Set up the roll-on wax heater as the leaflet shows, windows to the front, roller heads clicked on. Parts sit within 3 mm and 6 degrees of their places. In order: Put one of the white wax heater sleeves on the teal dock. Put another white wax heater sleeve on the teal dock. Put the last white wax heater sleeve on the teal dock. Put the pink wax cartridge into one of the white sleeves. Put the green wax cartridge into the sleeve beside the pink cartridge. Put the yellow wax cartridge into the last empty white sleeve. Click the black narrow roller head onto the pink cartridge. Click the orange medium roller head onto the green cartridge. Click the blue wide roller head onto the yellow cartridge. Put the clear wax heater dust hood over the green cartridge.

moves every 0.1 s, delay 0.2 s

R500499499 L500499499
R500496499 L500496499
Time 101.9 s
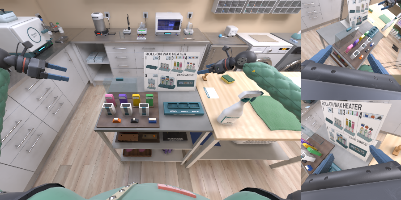C547 R582604414442560555572506569110e675601277 L393583373570560539555489417110e331635260

R500491499e497496505 L500491499e500492504
R500483498e497487504 L500484498e501484503
R501476498e497481504 L500477498e500477503
R501472498e497480505 L500471498e498474505
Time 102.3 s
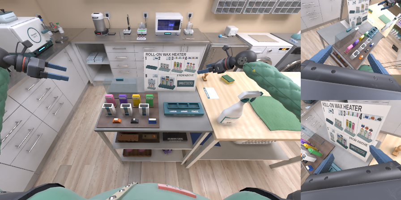C547 R582603414442560555572506569110e675602277 L393583373570560539555489417110e331635260

R500473499e497481506 L500472498e498474506
R500476499e496482506 L500476499e500477505
R500477499e496482505 L500477499e500478504
R500477499e497482505 L500477499e500478504
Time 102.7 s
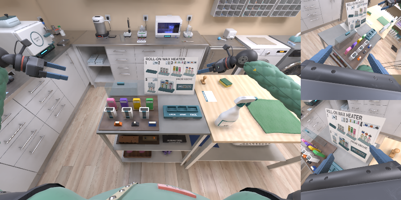C547 R582602414442560555572506569110e675601277 L393582373570560539555489417110e330635261

R500477499e497482505 L500477499e500478503
R500479498e497483504 L500479498e501479503
R500478498e496483504 L500479498e501478503
R500477498e496482505 L500478498e501477503
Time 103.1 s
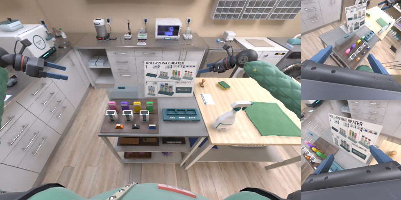C547 R582602414442560555572506569110e675601277 L393582373570560539555489417110e330635261

R500481499e496483504 L500481499e502479502
R500487499e497488504 L500487499e502485502
hold
hold
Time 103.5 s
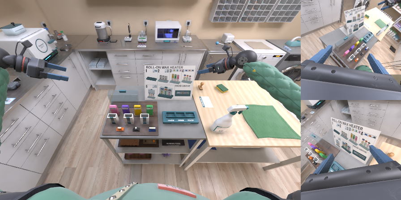C547 R582603414442560555572506569110e675602277 L393583373570560539555489417110e331635260

L500498499
hold
hold
B499498500
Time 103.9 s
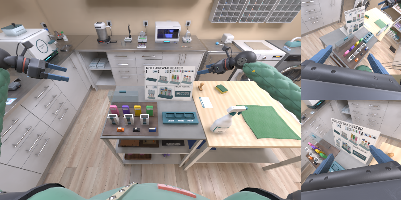C547 R582604414442560555572506569110e675601277 L393583373570560539555489417110e331635260

B495490500
B489477500
B483464500
B479455500
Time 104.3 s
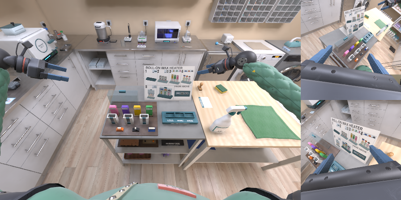C547 R582604413443561555572506569110e676601276 L393584372571559539555488417110e332634259

B477452500
B477452500
B479457500
B484466500
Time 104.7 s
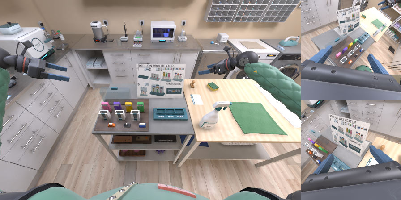C547 R583604413442560555572506569110e673600277 L394583372570560539555489417110e328634262

B490480500
hold
hold
hold
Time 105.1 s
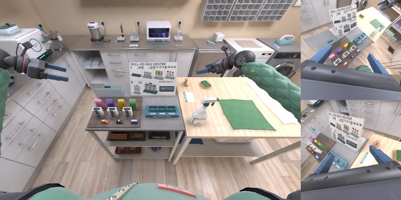C547 R580604415442560555572507569110e671601279 L391583374570560539555489417110e328635261

hold
hold
hold
hold
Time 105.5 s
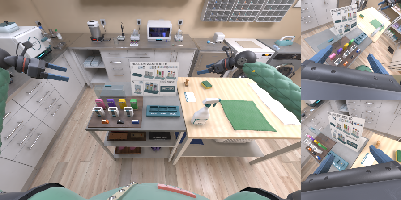C547 R582604413443560555572506569110e676601276 L393584373570559539555489417110e332634259

hold
hold
hold
L506506500500502502500
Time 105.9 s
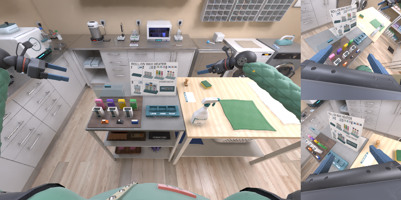C547 R582604414442560555572506569110e675601277 L393583373570560539555489417110e331635260

L516514500500505504460
L526524502499508507460
L534532504499510509460
L538537506499511510467e504499521
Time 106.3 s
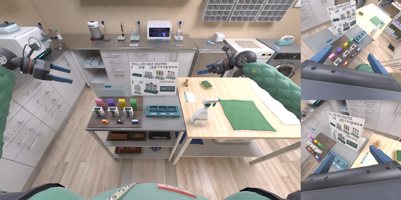C547 R582604413442560555572506569110e676601277 L397588373570562536552491415100e331634261

L540540506499512511500e508501525
L540539506499513511500e510502528
L538538505499512511500e512503529
L537539505500512511500e515506530
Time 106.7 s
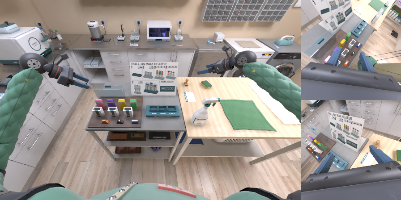C547 R582604414442560555572506569110e675601277 L413604376564573523538496408056e332634267

L537539505500512511500e518508531
L537540505499511510500e521509531
L536541505499511510500e523511529
L534543505499510509500e525513526
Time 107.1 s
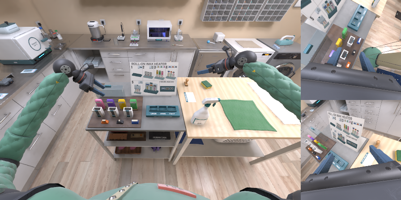C547 R582604413442560555572506569110e675601276 L429621379555583512522500402056e337635277

L531543505500509508500e525513523
L530546504500509508500e525514519
L528547503500508507500e525514516
L524548502499506505500e522515510
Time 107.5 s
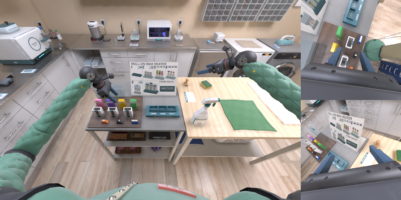C547 R582604413442560555572506569110e675601276 L443639381545589504507500400056e345640286

L520549501500504504500e521515506
L512539501500502503500e515512501
L507528499e511509500
L502514499
